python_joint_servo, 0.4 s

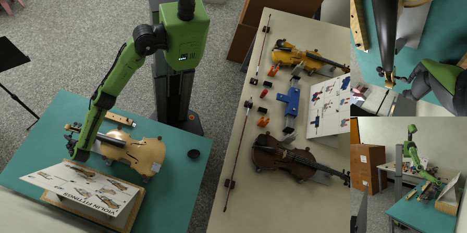R joints 15 43 41 -89 -59, 212 -660 124, -81 -58 -9, 10 2 -100, 11, tips 15 29 125, 15 65 125, 6 43 73, -10 41 65. Torso joints 855. Base. Camera 775 -236 1289, -43 13 -89, 23 97 3
arm.servo_j([0.270, 0.751, 0.719, -1.556, -1.028])
arm.gripper.move(0.011)
arm.move_thumb(0.015, 0.029, 0.125)
arm.move_index(0.015, 0.065, 0.125)
arm.move_middle(0.006, 0.043, 0.073)
arm.move_ring(-0.010, 0.041, 0.065)
torso.move(0.855)
base.move(0.000, 0.000, 0.000)

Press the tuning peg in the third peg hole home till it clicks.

arm.servo_j([0.172, 0.751, 0.846, -1.618, -0.964])
arm.gripper.move(0.010)
arm.move_thumb(0.015, 0.028, 0.125)
arm.move_middle(0.006, 0.043, 0.074)
base.move(0.000, 0.000, 0.002)
